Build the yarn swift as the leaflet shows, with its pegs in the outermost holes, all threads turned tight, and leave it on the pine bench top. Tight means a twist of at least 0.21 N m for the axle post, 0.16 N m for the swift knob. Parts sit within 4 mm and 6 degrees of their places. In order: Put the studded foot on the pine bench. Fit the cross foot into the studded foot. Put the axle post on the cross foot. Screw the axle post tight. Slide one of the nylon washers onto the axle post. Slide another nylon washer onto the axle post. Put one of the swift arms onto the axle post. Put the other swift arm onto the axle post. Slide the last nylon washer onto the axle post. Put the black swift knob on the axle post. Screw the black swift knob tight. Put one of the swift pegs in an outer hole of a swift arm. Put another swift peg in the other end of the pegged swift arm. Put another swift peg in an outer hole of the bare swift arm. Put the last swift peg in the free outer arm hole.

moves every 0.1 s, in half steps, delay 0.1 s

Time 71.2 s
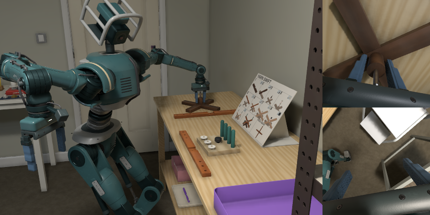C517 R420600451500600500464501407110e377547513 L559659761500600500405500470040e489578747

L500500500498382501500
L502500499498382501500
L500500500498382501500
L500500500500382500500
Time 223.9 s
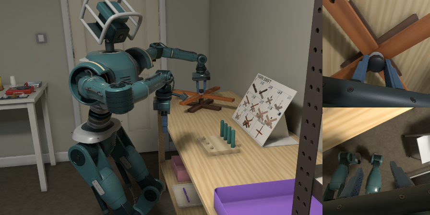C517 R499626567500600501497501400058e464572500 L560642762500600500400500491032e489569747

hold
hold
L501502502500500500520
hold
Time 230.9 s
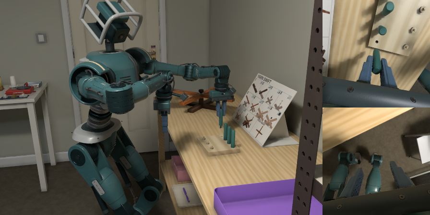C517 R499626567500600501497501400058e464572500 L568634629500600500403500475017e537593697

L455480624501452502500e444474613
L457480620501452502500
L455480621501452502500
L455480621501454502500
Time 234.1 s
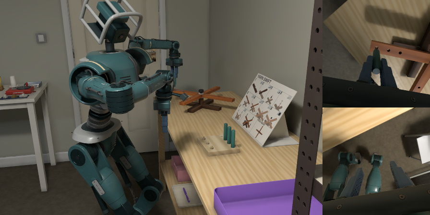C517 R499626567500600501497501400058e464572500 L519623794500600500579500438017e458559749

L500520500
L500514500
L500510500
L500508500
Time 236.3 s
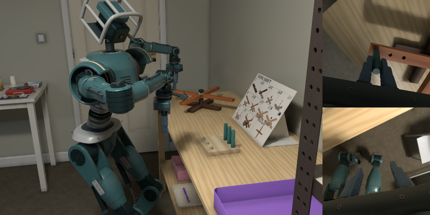C517 R499626567500600501497501400058e464572500 L519632793500600500580500440017e459561750

hold
hold
hold
hold
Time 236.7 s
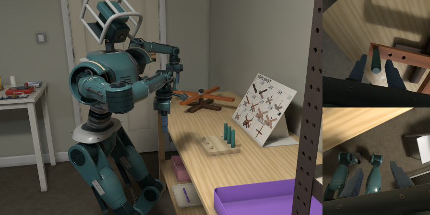C517 R499626567500600501497501400058e464572500 L519632793500600500580500440040e459561750

hold
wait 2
L500492500
L500484500
L498474501
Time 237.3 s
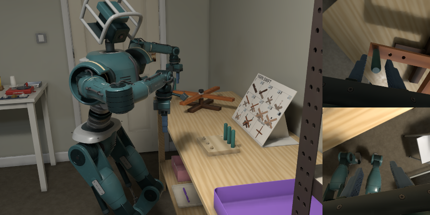C517 R499626567500600501497501400058e464572500 L519632793500600500580500440040e459561750

L498466501
L498456501
L503452496
L506456481500506500500
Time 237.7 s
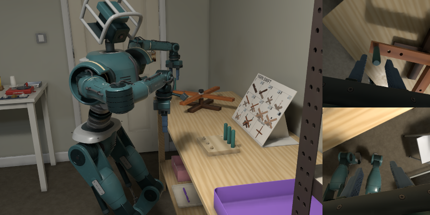C517 R499626567500600501497501400058e464572500 L518625793500600500580500440040e458559749

L512466458500512500500
L524482422500522500500
L536500388500532500500
L541508372500536500500e487500498
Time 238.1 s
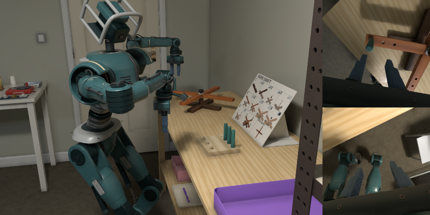C517 R499626567500600501497501400058e464572500 L521618784500600500574500433040e455556748

L541510368498538501500
L540510370498536501500
L540510370498536501500
L541510368499538498500
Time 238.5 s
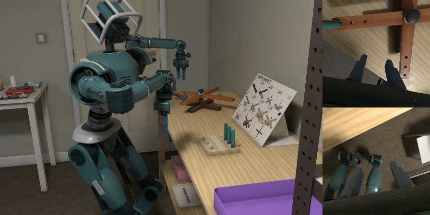C517 R499626567500600501497501400058e464572500 L529619758500600500555501416040e455556748

L540508370499536498500
L541510368498536501500
L541510372498536501500
L540510370498538501500e586542504
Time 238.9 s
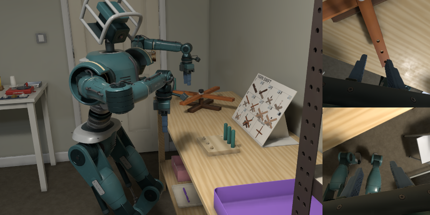C517 R499626567500600501497501400058e464572500 L537621731500600500531500405040e464558749

L539508373500536500500
L542508369499536498500
L540510370499536498500
L538510371498536501500
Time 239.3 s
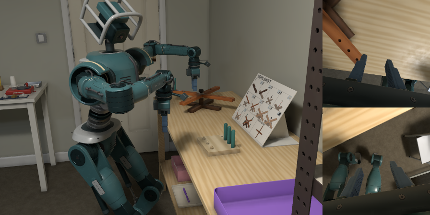C517 R499626567500600501497501400058e464572500 L545623704500600500505500400040e485568748

L540510370498536501500
L542510369500536500500
L540508370500538500500e613558413
L539508368500538500500e604540402
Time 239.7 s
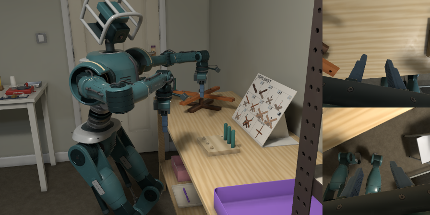C517 R499626567500600501497501400058e464572500 L553625677500600500479500402040e510582737

L539508368499536498500e592534395
L539510368499536498500e581520392
L538510371498536501500e569504391
L540508370498538501500e561496384
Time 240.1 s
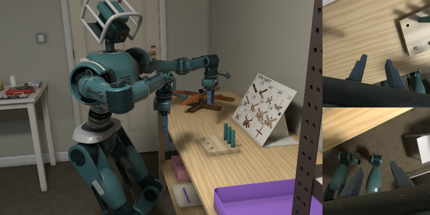C517 R499626567500600501497501400058e464572500 L561627650500600500454500411040e529590715

L540510370499538498500
L538516371499538498500
L537522381499534498500
L524536422497522499500
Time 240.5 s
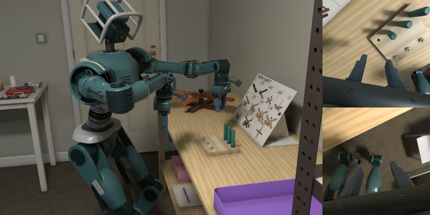C517 R499626567500600501497501400058e464572500 L568629623499600501432500427040e540589690

L513548464
L505538493
L502516499500500500500
hold
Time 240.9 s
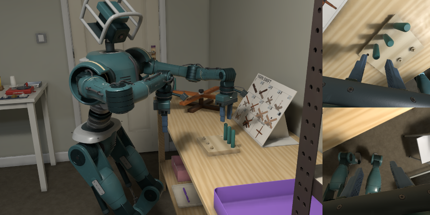C517 R499626567500600501497501400058e464572500 L572636612499600500425500434040e541592680

hold
L499508503
L498518501
L500528500
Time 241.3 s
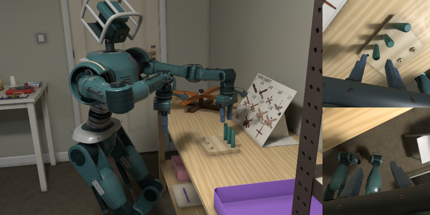C517 R499626567500600501497501400058e464572500 L572637612500600500425500434040e541592680

L500536500
L500538500
L500538500
L500530500
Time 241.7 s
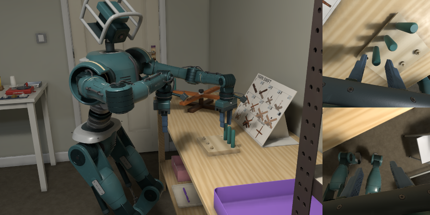C517 R499626567500600501497501400058e464572500 L572644612499600500425500434040e540596680

L500522500
hold
L500504500
hold
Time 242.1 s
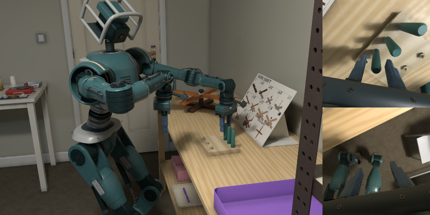C517 R499626567500600501497501400058e464572500 L572649612499600500425500434040e539598680

L500500500499500498460
hold
hold
hold
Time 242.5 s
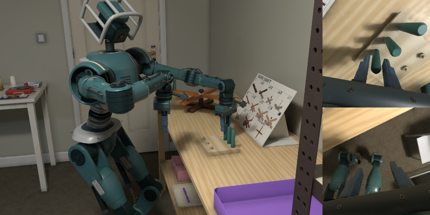C517 R499626567500600501497501400058e464572500 L572649612500600500425500434023e539598680

hold
hold
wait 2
L500490500
L500478500
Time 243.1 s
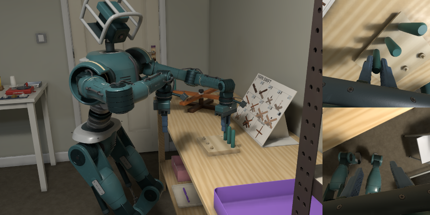C517 R499626567500600501497501400058e464572500 L572649612500600500425500434017e539598680

L500464500e507478501
L501456502
L503446510500496500500
L506444524501490502500
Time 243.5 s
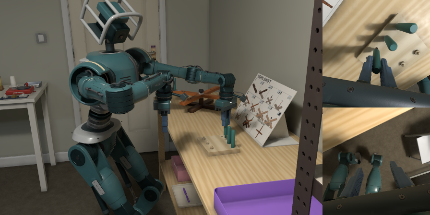C517 R499626567500600501497501400058e464573500 L572641612500600500425500434017e540594681

L515454562501474502500
L526470600500456500500
L531480622500448500500
L531480624500448500500
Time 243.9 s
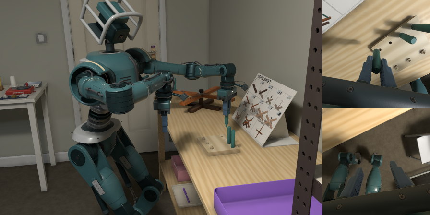C517 R499626567500600501497501400058e464573500 L576632627500600500442500419017e540591690

L531480624500446500500e473482582
L529482623500446500500
L529482623501448502500
L531482624501448502500
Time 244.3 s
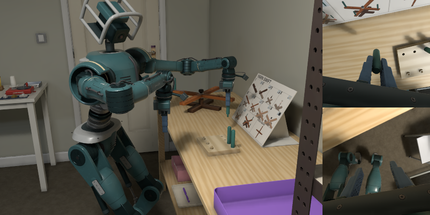C517 R499626567500600501497501400058e464572500 L582628653500600500476500403017e534588707

L531480622500448500500
L531480622500446500500
L531480622500448500500
L531480622502448499500
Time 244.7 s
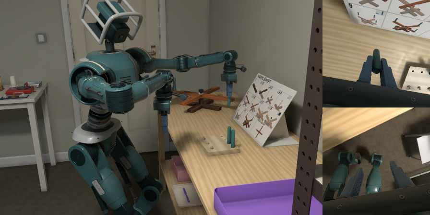C517 R499626567500600501497501400058e464572500 L589624678499600499515499401017e528586718

L531480622502448499500
L530482620500448500500e491476516
L531482622500448500500e497480506
L531480622502448499500e504482495
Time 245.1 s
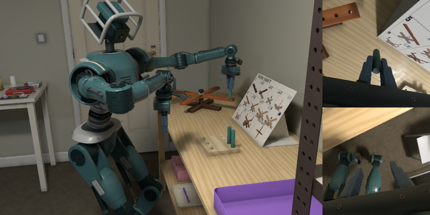C517 R499626567500600501497501400058e464572500 L596620704500600499550499413017e525582723

L529484616502448499500e517478484
L529488607502452499500
L521508579502464499500
L511532542502482499500
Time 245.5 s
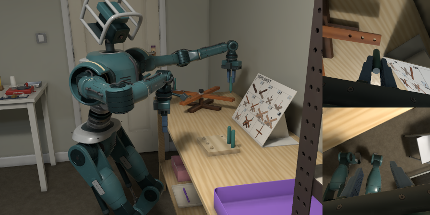C517 R499626567500600501497501400058e464573500 L602617727500600499578499437017e528577720

L506534515
L502518504
hold
hold
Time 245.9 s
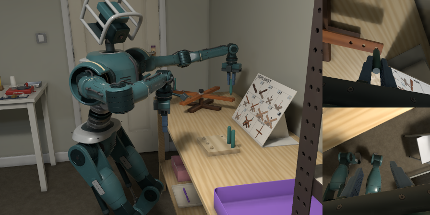C517 R499626567500600501497501400058e464573500 L603622730500600500580500440017e529578718

L499508498
L499516498
L499518498
L502516499
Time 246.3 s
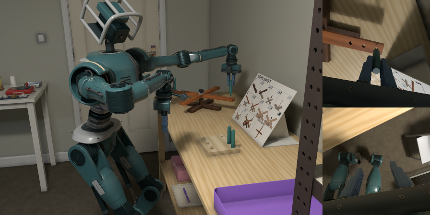C517 R499626567500600501497501400058e464573500 L602624730500600500580500440017e528579719

L502514499
L500510500
L500508500
L500508500
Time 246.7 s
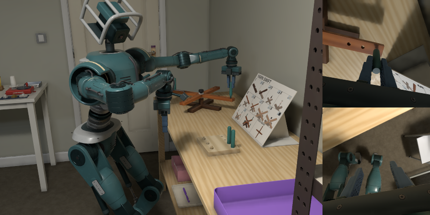C517 R499626567500600501497501400058e464573500 L603627730500600500580500440017e528580719

L500508500
L500508500
L500506500
hold
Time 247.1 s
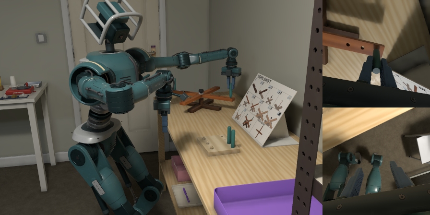C517 R499626567500600501497501400058e464573500 L603629730501600500580500440017e528581719

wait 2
L500502500
L500506500
L500508500
L500508500
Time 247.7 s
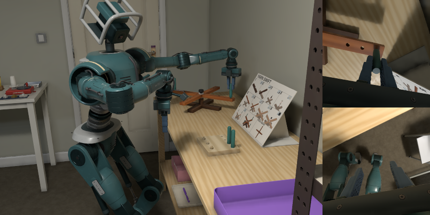C517 R499626567500600501497501400058e464573500 L603629730500600500580500440017e528581719

L500506500
L500504500
L500502500
hold
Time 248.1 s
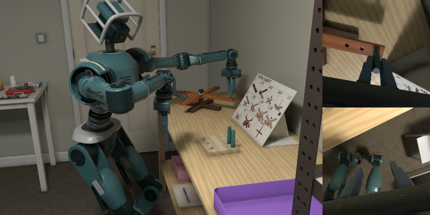C517 R499626567500600501497501400058e464573500 L603631730500600500580500440017e528582719

hold
L500500500500500500523
hold
hold
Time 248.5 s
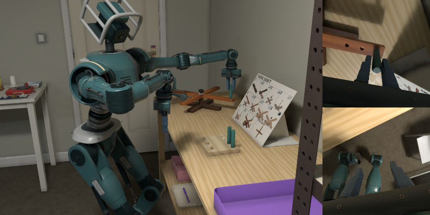C517 R499626567500600501497501400058e464573500 L603631730501600500580500440026e528582719

hold
hold
hold
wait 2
L500492500
